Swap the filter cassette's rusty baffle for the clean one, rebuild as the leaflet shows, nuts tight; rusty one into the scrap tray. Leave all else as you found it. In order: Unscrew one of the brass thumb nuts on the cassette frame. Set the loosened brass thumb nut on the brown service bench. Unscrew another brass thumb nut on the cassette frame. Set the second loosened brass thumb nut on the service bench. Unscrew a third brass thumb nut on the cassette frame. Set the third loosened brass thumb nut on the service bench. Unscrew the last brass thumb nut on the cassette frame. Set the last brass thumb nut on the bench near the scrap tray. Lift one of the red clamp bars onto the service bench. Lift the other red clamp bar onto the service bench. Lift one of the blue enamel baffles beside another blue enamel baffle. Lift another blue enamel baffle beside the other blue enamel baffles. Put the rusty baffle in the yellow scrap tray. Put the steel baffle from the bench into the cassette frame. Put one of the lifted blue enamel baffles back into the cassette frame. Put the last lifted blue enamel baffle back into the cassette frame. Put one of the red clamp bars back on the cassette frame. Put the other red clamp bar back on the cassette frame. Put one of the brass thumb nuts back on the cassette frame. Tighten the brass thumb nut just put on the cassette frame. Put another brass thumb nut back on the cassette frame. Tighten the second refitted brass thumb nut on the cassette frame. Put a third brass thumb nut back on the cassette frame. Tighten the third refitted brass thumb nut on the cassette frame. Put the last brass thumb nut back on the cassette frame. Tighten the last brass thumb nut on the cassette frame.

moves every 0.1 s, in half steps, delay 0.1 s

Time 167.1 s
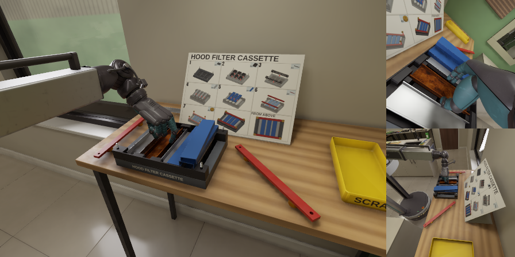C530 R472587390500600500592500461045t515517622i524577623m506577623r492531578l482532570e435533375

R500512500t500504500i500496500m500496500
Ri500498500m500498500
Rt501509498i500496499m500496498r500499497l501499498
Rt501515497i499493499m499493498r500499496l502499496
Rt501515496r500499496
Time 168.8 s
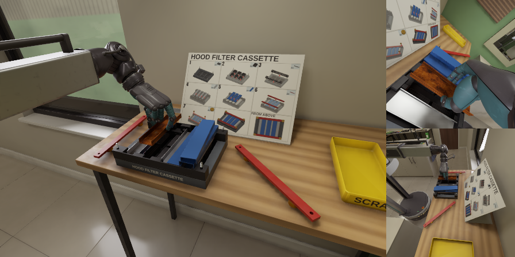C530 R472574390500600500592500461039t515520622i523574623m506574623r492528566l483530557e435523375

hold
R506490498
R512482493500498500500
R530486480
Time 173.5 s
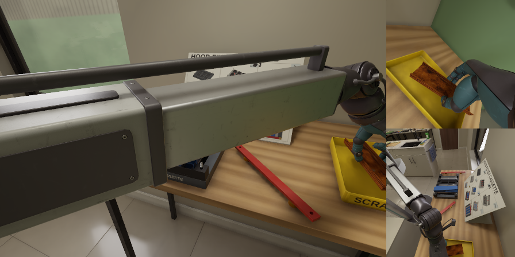C530 R607584350500600503599500484039t515520622i523574623m506574623r492529564l483530557e556531338

R495496497502500499500
hold
R500498500
hold
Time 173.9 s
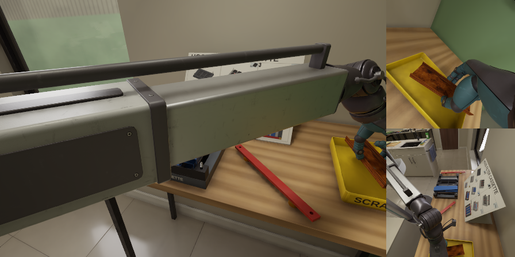C530 R608583351501600504599500484039t515520622i523574623m506574623r492529564l483530557e557531339

hold
hold
hold
R501516502
R501534502498502501500
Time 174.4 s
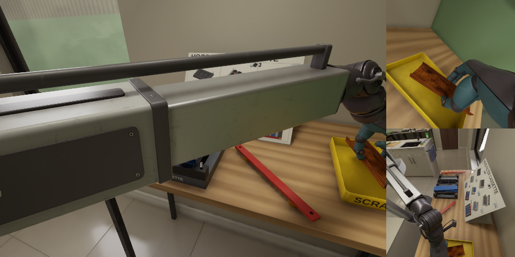C530 R608583351501600503599500484039t515520622i523574623m506574623r492529564l483530557e558531339

R501542502
R501546504
R499542502
R498532501t502512498i500494500m500494499r500500499
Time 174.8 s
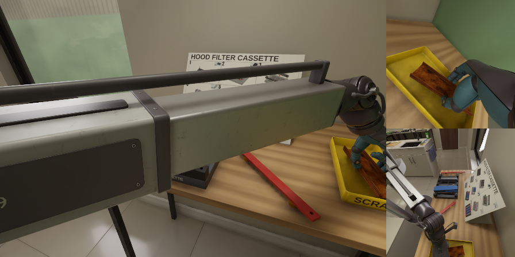C530 R609593351500600503598500483039t515520622i523574623m506574623r492529564l483530557e559539340

R498516501t500504500i500498500m500498500l501500500
R499504502t500499500i500500499m500501500r499500500l499500500
R499500502i500501500r499500500l499500500
Rm500501500r500500499l500500501
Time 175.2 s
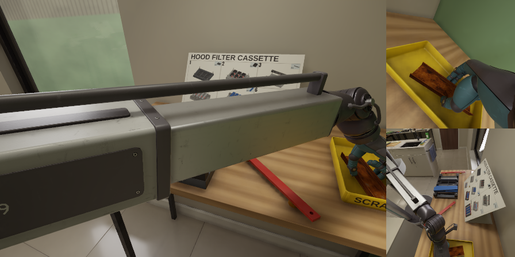C530 R609597351500600503599500483041t515518622i524574623m506575623r492529564l483530556e559543340

Rt500499500i500501500m500501500r501500500l501500500
Rt500497500i500503500m500503500
Rt500495500i500505500m500505500r500500503l501500502
Rt500497500m500505500l500501506
Ri500503500r499501509l500501510
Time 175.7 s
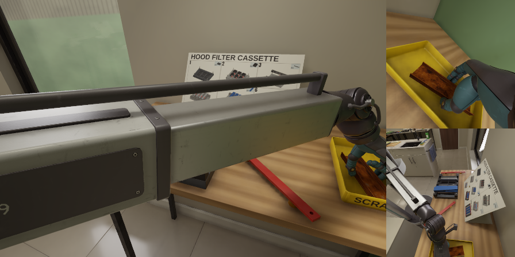C530 R609597351500600503599500483050t515514622i524579623m506579623r492529566l483530557e559543340

R499496502l500501507
R499486502
R498474501r500501503l500501502
R498468501r500501503l500501502
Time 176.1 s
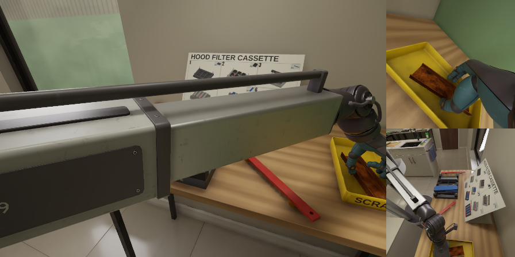C530 R609595351500600503598500483052t515514622i524581623m506581623r492530574l482531565e559542340

R499462502t500498500i500502500m500502500l500501502
R499444502498494501500r500501503l500501505
R497430503498490501500i500502500
R488428507500486500500l500500503
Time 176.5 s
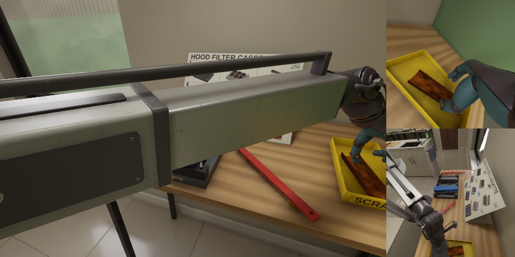C530 R609584351500600502599500486055t515512622i524582623m506583623r492531578l482532569e559534339

R475434515499484498500
R456456528499484498500
R434480540500484500500
R411492555501482502500
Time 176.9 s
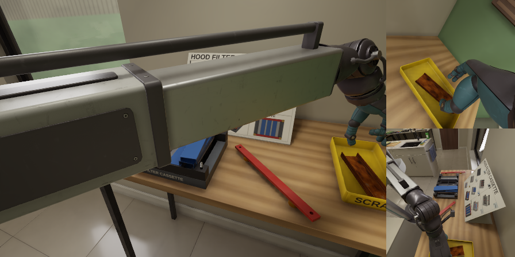C530 R601573355501600502600499497056t515512622i524583623m506583623r492531579l482532570e553522339

R397498563500480500500
R389500567500480500500
R386500570498478501500
R384500570498478501500
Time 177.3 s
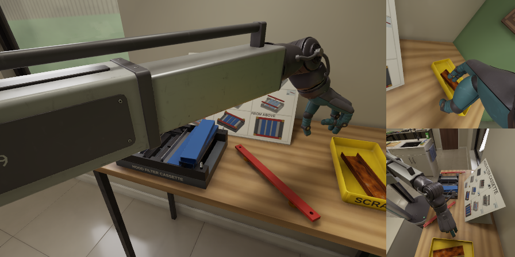C530 R579572369501600502599499513056t515512622i524583623m506583623r492531579l482532570e534522346

R386500570501478502500
R386500570501478502500
R386500570501478502500
R386500570501478502500
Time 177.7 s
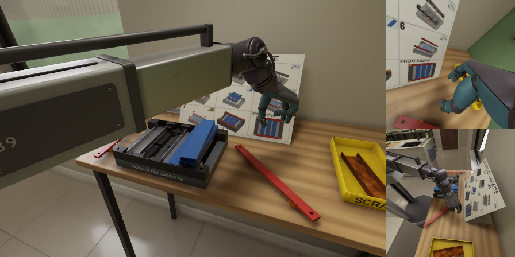C530 R553572384500600501596499529056t515512622i524583623m506583623r492531579l482532570e512522354

R386500570500478500500
R386500570500478500500
R388500569501478502500
R388500569501478502500
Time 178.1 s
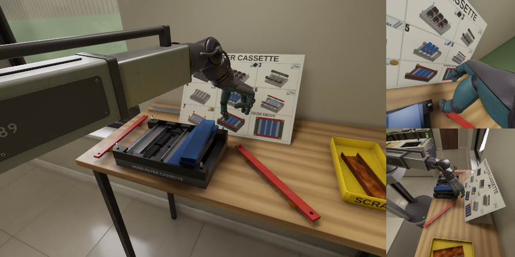C530 R528572400501600501589499545056t515512622i524583623m506583623r492531579l482532570e492522363

R386500570501478502500
R388500569499478502500
R388500569498478501500
R386500570500478500500
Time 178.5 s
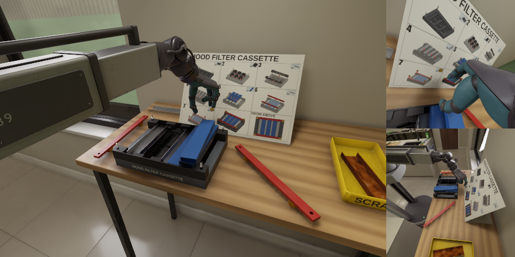C530 R503572415500600500580500559056t515512622i524583623m506583623r492531579l482532570e473521373

R388502569502478501500
R392502576501476502500
R400500584501476502500
R417500599501476502500
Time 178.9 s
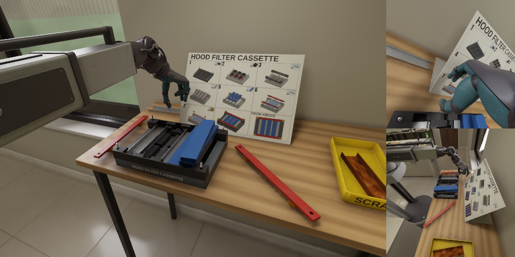C530 R481572429501600500570500571056t515512622i524583623m506583623r492531579l482532570e455521384

R432500611501476502500
R455500620500478500500
R474502619500480500500
R486508601502482501500
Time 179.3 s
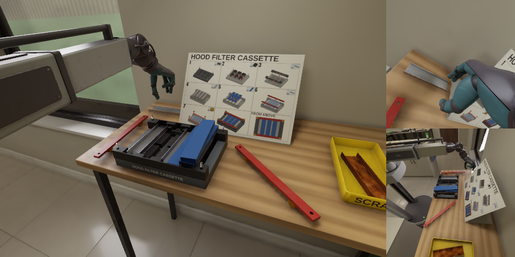C530 R465572456501600499555500584056t515512622i524583623m506583623r492531579l482532570e447521404

R491522577502482501500
R498544548502484499500
R503562526502486499500
R503558512501490502500
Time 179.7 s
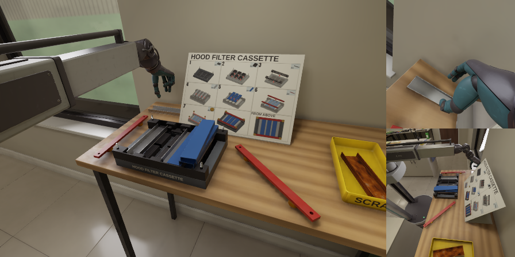C530 R463579471501600500544500590056t515512622i524583623m506583623r492531579l482532570e448526420

R503540503501494502500
R502520499
R502506499
hold
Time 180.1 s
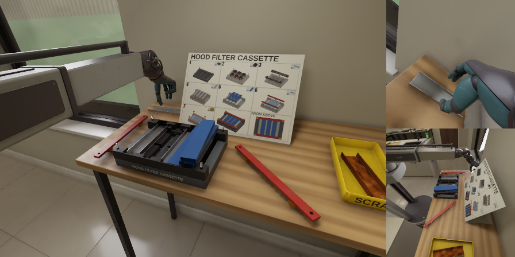C530 R463587472500600500540500592056t515512622i524583623m506583623r492531579l482532570e450534421

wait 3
R502500499
R504500499
hold
hold
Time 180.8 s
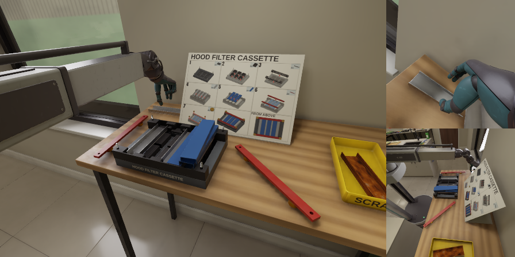C530 R464587472500600500540500592056t515512622i524583623m506583623r492531579l482532570e450534421

R502502499
R503514497
R503528495500498500500
R502538493
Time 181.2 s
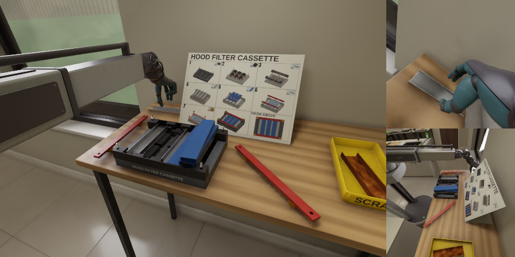C530 R464589471500600500540500592056t515512622i524583623m506583623r492531579l482532570e450535420

R505540495t500502500i500499500m500498500
R503534497t500505500i500495500m500495500
R502526499t500509500i500492500m500491500
R500512500t500509500i500491500m500495500
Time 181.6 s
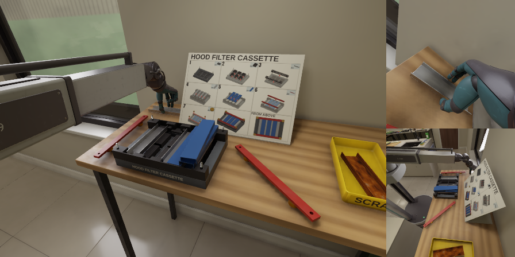C530 R465597470500600500539500592050t515515622i524580623m506580623r492531579l482532570e451543419

Ri500496500m500495500
R500500500t500495500i500499500m500499500
Rt501501499i499497500m500496499r500500498l500500499
Rt501508498i499494499m500494498r500499496l501499496
Rt501512497i499492499m500492498l502499496
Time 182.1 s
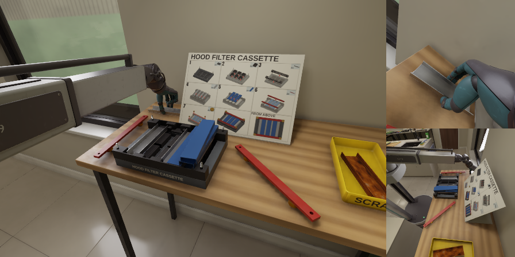C530 R464598470500600500539500592042t515518622i524575623m506575623r492531578l482532570e451544419

R502498499r500499496l502499496
R502486499t501514497i500491499m499491498r500499496l502499496
R501468502r500499496l501499496
R501442502r500499496l501499496
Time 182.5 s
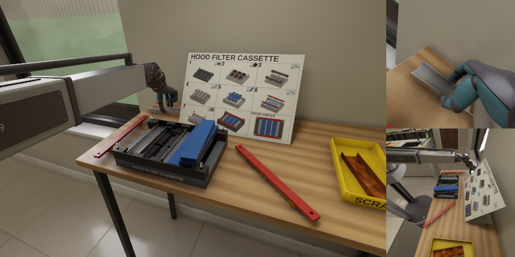C530 R465596470500600500539500592040t515518622i524573623m506573622r492530573l484531564e451543419

R499420498t501515497r500499496l501500496
R498416492r500499496
R494424485r500499496l500500498
R487444468r500499496l500500498
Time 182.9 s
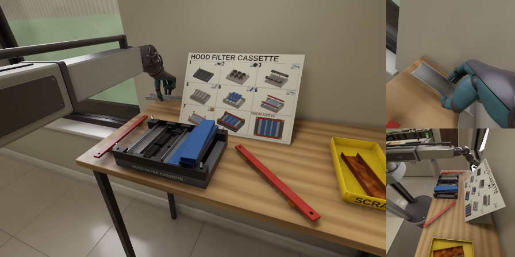C530 R464580469500600500539500592040t515518622i524572623m506572622r492529569l484530559e451530418

R480460447
R471476431r500500496l500501499
R468486426
R476492442
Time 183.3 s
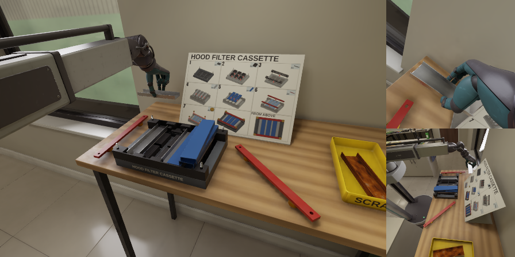C530 R459572457500600501539500592040t515518622i524572623m506572622r492528566l484531557e446522408

R486496464
R493498483
R499500496
hold
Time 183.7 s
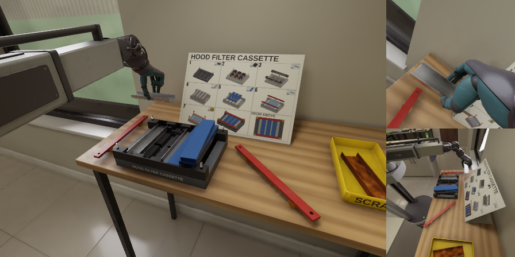C530 R455571449500600501539500592040t515518622i524572623m506572622r492528565l483531557e442521398

hold
hold
B496504500
B489512500
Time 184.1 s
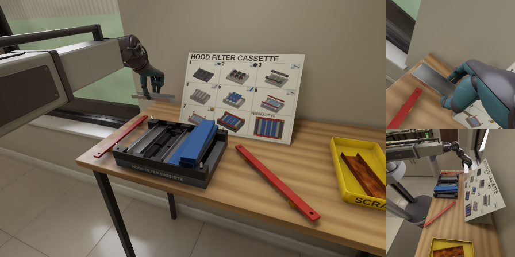C530 R456571450500600500539500592040t515518622i524572623m506572622r492528565l483531557e442521398

B482520500
B476527500
B471532500
B468536499
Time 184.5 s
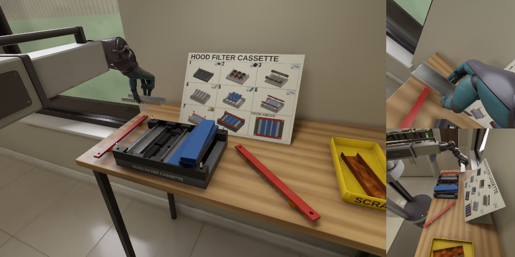C530 R445571442500600500539500592040t515518622i524572623m506572622r492528565l483531557e434521392

B466537499
B466537500
B469534500
B474530500
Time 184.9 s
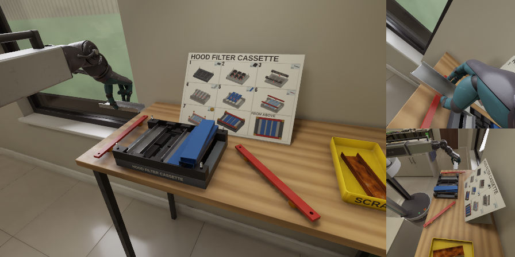C530 R429571430500600500539500592040t515518622i524572623m506572622r492528565l483531557e416521379

B479523500
B485516500
B493508500
hold
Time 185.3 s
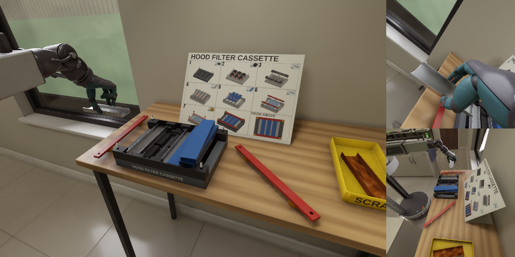C530 R417571421500600500539500592040t515518622i524572623m506572622r492528565l483531557e404521371

hold
hold
hold
R514498492500512500500
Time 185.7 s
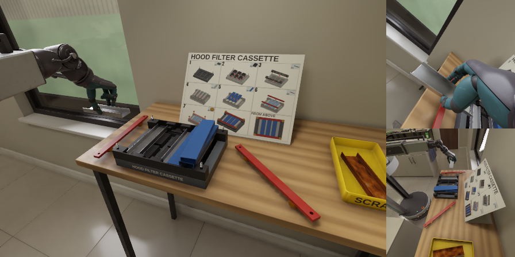C530 R417571422500600500539500592040t515518622i524572623m506572622r492528565l483531557e404521370

R535500482500526500500
R562500467500546500500
R583500455500568500500
R600498447500582500500
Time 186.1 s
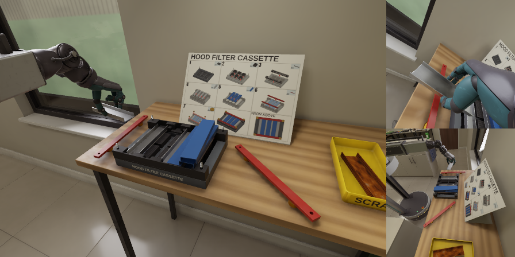C530 R425571417500600500557500582040t515518622i524572623m506572622r492528565l483531557e406521368

R611498442498590499500
R616498438498592499500
R614498439498592499500
R605498443498586499500
